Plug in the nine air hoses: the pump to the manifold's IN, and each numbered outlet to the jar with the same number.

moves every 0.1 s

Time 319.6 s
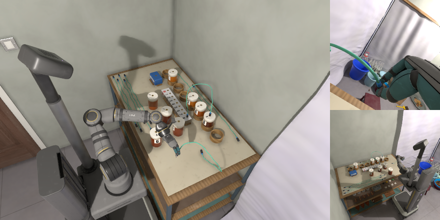C547 R514736394538590480532467411002t509528604i514547606m505538553e409699420

R471527496504506491500
R482516497502504495500
R492507498
Rt509524490i504478489
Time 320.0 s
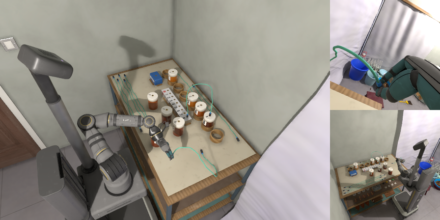C547 R508742393543588480526467409003t509527604i514547606m505538553e401706417

Rt508517495i502485494
Rt508514496i501488496
hold
Rt502514495i502487495
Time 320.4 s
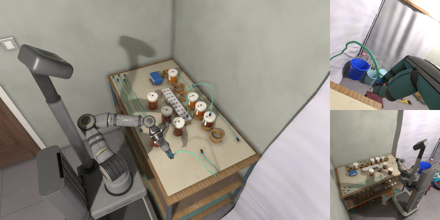C547 R508742393543588480526467409003t516528605i513549607m505538553e401706417

R502500499t500513496i503485495
hold
Rt498512496
hold
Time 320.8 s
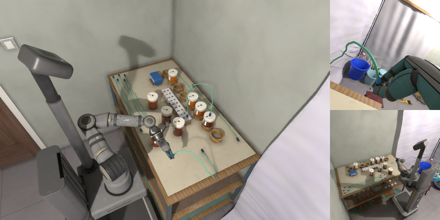C547 R508742393543588480526467409004t515527605i515548607m505538553e401706417

hold
hold
hold
hold
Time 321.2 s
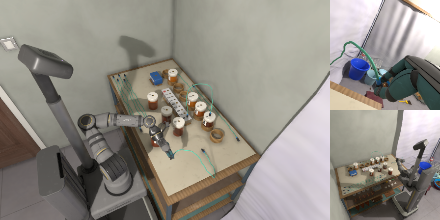C547 R508742393543588480526467409004t513527605i515548607m505538553e401706417

B500501500
B500506500
B500515500
B500526500
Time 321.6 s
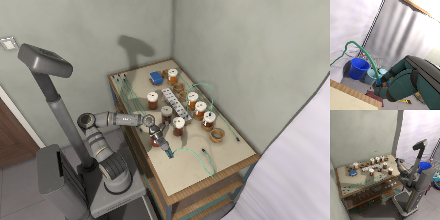C547 R506742396543588480526467409004t513527605i515548607m505538553e400706419

B500537500
B500546500
B500554500
B499561499
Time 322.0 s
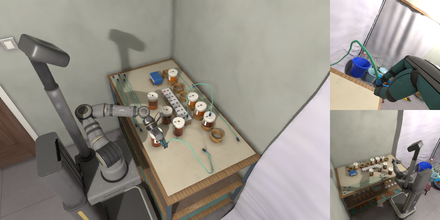C547 R498742413543588480526467409004t513527605i515548607m505538553e392706435

B499567499
B500571499
B500574500
B500576500
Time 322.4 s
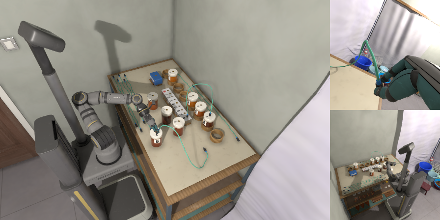C547 R486742439543588480526467409004t513527605i515548607m505538553e381706460

B499576500
B500574499
B500571499
B500566499
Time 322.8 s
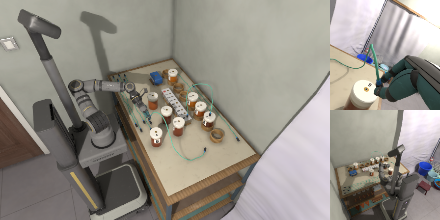C547 R473742465543588480526467409004t513527605i515548607m505538553e368706486

B499560500
B499552500
B500544500
B500535500
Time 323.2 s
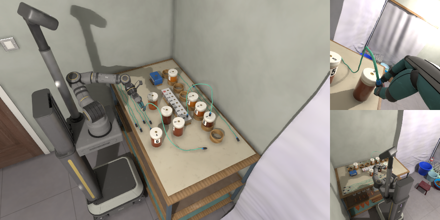C547 R464742482543588480526467409004t513527605i515548607m505538553e358705505

B500525500
B500515500
hold
hold
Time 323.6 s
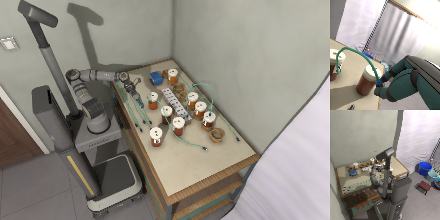C547 R462742487543588480526467409004t512527605i515548607m505538553e355705512

hold
hold
hold
hold
hold
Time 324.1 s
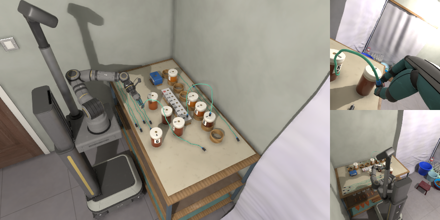C547 R462742487543588480526467409004t512527605i515548607m505538553e355706512

hold
R508499504503502498500
R516498511505504495500
R528496520508506492500
R537494526510508490500
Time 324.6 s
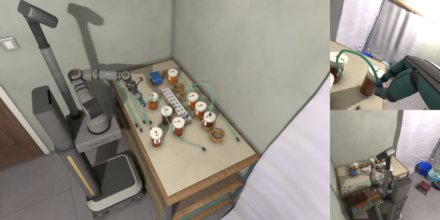C547 R466741491546587482521470407003t512527605i515548607m505538553e359706515

R544493527511508490500t503515495i501483492
R548492526511509490500t503518494i502480491
R550492523510508490500t503521493i503478490
R552491520509509489500t504524491i505477489
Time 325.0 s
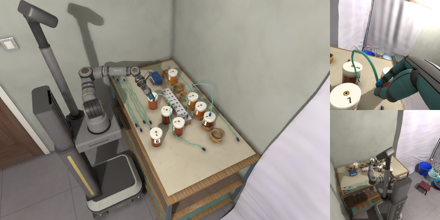C547 R482739500555583488507481402004t512527605i513547606m505538553e375707522

R553492516509509489500t504526489i505475487
R554492513509509489500t504527488i505473486
R555492510508509489500
R556492507508509489500t504526489
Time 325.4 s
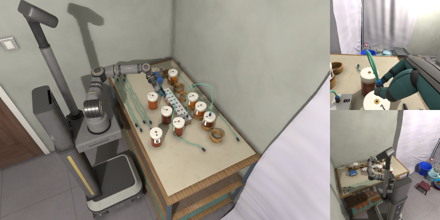C547 R501736506563577489494491401003t512528605i514547606m505538553e393709525

R557494505507509488500
R557497503507509488500
R556504501506509489500
R554514500506508490500
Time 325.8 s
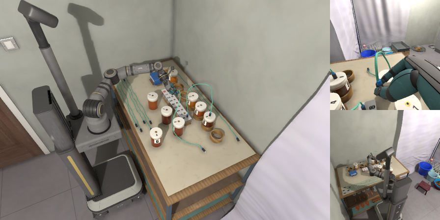C547 R521734507572568486481500402003t512527605i514547606m505538553e414712522

R544531499504506492500
R532545498503504494500
R517556499502502496500
R508559499
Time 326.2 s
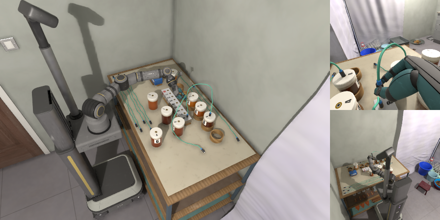C547 R533748507576563484475505403003t512527605i514547606m505538553e429720516

R502554500t503523491i504476488
R501545499t502516495i503483493
R500534499t502514496i502485495
R500524499
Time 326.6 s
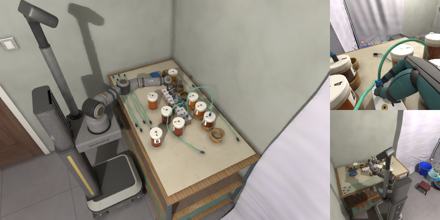C547 R534764507576563484475506403004t512527605i513547606m505538553e430727515

R500514499
hold
hold
hold
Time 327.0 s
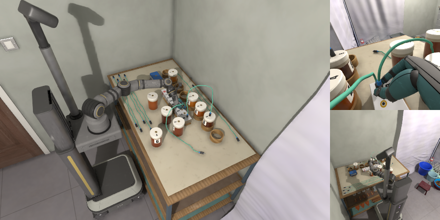C547 R534768507576563484475506403004t512526605i513547606m505538553e430729514

hold
hold
R499499500e500504501
hold
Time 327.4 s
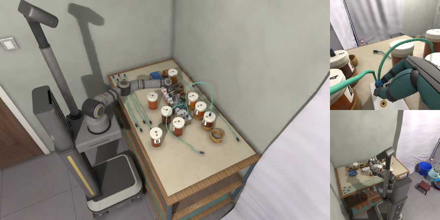C547 R534768507576563484475506403004t512526605i513547606m505538553e430729514

hold
hold
hold
hold
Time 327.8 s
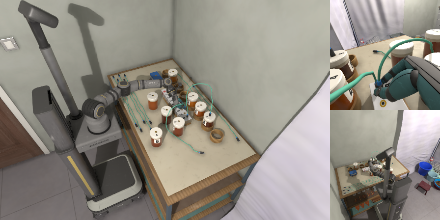C547 R534768507576563484475506403004t512526605i513547606m505538553e430730514

hold
hold
hold
hold
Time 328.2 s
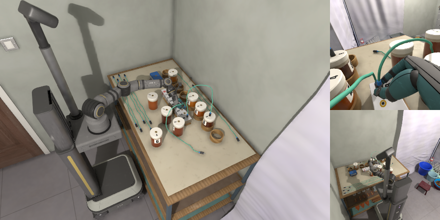C547 R534768507576563484475506403004t512526605i513547606m505538553e430730514

R500502499499499501500
R500505500497497502500
R501509500495496504500
R501511500494495505500
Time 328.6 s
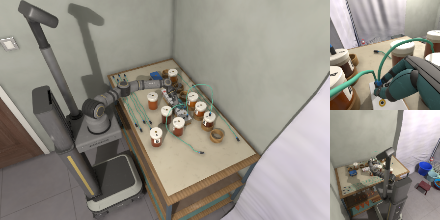C547 R534769507575564485478503403004t512526605i513547606m505538553e429731514

R502512500494495505500
R501512500495495504500
R501511500
R501510499498498501500
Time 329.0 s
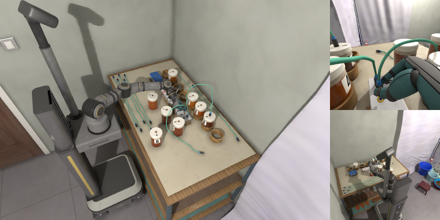C547 R534774508573567484483496402004t512526605i513547606m505538553e430733513

R501508499
R500506499
R500505500
R500504500
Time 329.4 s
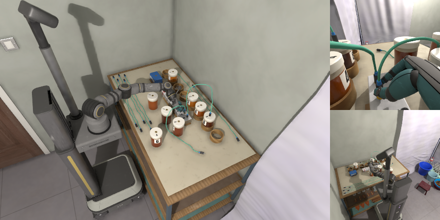C547 R534776508573567484484495401004t512526605i513547606m505538553e431735513

R500504499
R500503499t501516495i503484494
Rt501519493i503481492
Rt501521492i503479490
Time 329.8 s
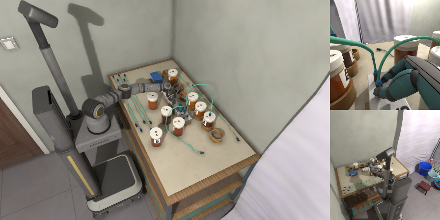C547 R534777508573566484484495401004t513526605i515547607m505538553e431735513

Rt502524491i503477489
Rt502526489i502475487
Rt503529488i504473486
hold
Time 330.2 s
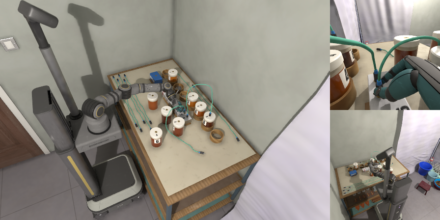C547 R534777508573566484484495401003t513526605i514546606m505538553e431735513

Rt504532485i506470483
R501502499500500501500t504534483i507468481
R501503499499500501500t504535482i507467479
R501504500
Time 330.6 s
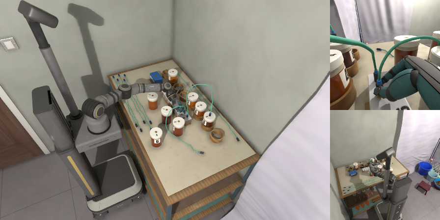C547 R534777508573567484484494401003t513527605i514547606m505538553e431735512

R501506500498500501500
R501508500
R501510499
R501510499
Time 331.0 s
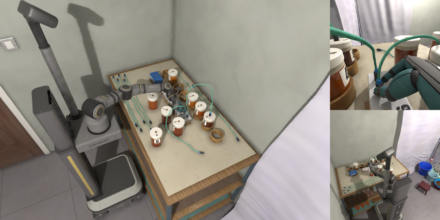C547 R534778508573566483484492402003t514528605i514547606m505538553e433736511

R501510499
hold
hold
hold
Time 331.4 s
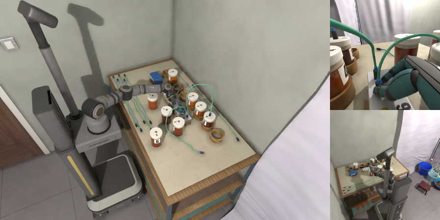C547 R534780508573566483484492402002t515528605i514547606m505538553e433736511

hold
Rt501533483i507466479
hold
R501506500
R501505500
R501503500
R501501500
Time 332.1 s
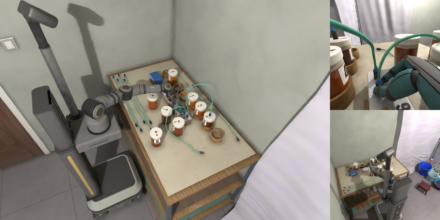C547 R534779508573567483484492402002t515528605i514547606m505538553e433736511

R501500499
R500499499
hold
hold
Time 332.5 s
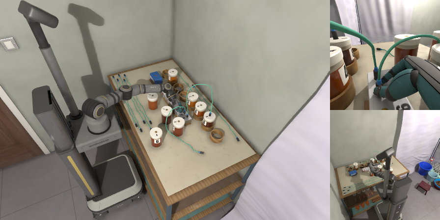C547 R534779508572567483484492402003t514527605i514547606m505538553e432736511

hold
Rt500526489i505473486
R500501499t500509498i502490497
Rt500499500i500501500
R500500499t500499500
R497498500t500499499i499502499
R493494501t500498499i500502499
R487488503t500496499i499507499m500500501
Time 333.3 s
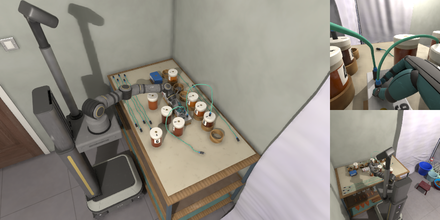C547 R533779508572567483484493402007t514524605i513549606m505538553e431736512

R483481505t499492500i499511500m500499505
R479471507t499496500i499508500m500499504
R478461510m500499506
R482451512t499501500m500501503
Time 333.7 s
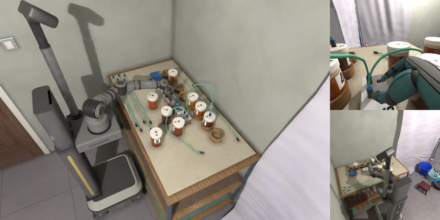C547 R526770510572567483484493402016t513519604i512559606m505537557e422731519

R488447514m500501503e488478508
R493450513i500499500m500500502
R495459511m500500502
R497474506
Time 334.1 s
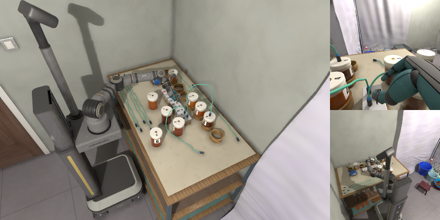C547 R523753515572567483484493402015t513520605i513558606m505537560e418724521

Rm500500501
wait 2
R501500499m500499501
hold
R501494499
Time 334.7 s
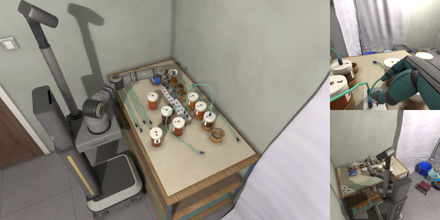C547 R522750516572567483484492402015t513520605i513558606m505537562e418722521

R501483499
R500479499
R500484499
R500494499
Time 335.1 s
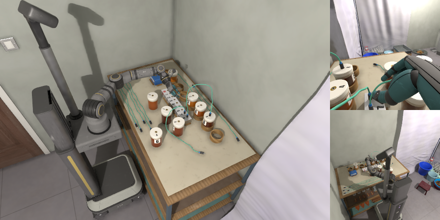C547 R522745516572567483484492402015t513520605i513558606m505536562e418720521

hold
hold
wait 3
B500495500
B500487500
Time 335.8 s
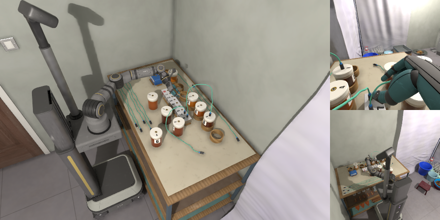C547 R523744516572567483484492402015t513520605i513558606m505536562e418720521

B500476500
B500466500
B500456500
B500448500
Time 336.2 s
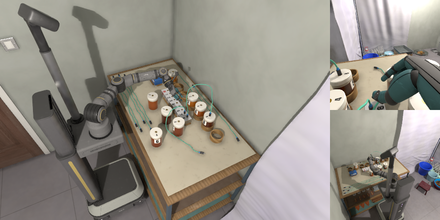C547 R528744505572567483484492402015t513520605i513558606m505536562e424720510

B500441500
B501435500
B501429501
B500426501
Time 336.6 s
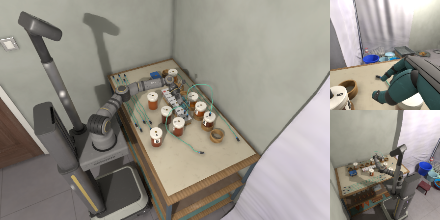C547 R539744482572567483484492402015t513520605i513558606m505536562e435720487

B500424500
B500424500
B501425500
B500428500
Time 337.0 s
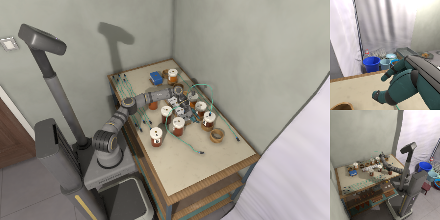C547 R552744455572567483484492402015t513520605i513558606m505536562e448720460

B500432500
B500438501
B501445501
B501452500
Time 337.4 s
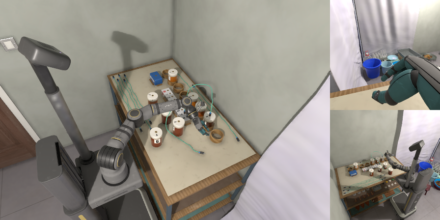C547 R563744432572567483484493402015t513520605i513558606m505536562e458720438

B500461500
B500471500
B500482500
B500492500
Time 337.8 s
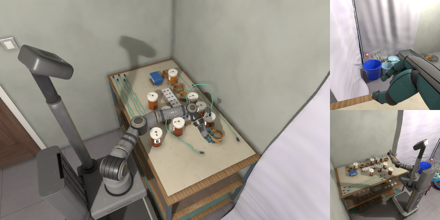C547 R568744421572567483484493402015t513520605i513558606m505536562e464720426

hold
hold
hold
hold
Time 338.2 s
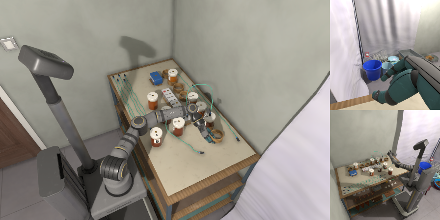C547 R568744421572567483484492402015t513520605i513558606m505536562e464720426

hold
R502500498499499501500
R506501494498496503500
R512502489496492506500
R517504482493488510500e505492498
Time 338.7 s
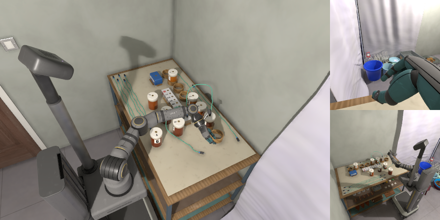C547 R570745420571569485488490401015t513520605i513558606m505536562e465719426

R522506477489483514500e506487496
R525510471485478519500e508485495
R526515468481472522500e509485495
R525520466478467525500e509484494
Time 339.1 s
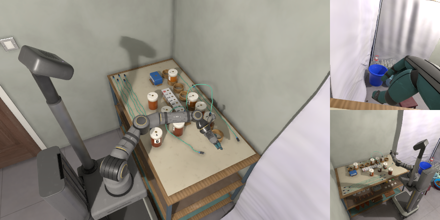C547 R578748411559580488515474405015t512520605i513558606m505536562e467715424

R521527467474462527500e509482493
R516533469471458529500e510477490
R510538475468453530500
R503543483466448529500
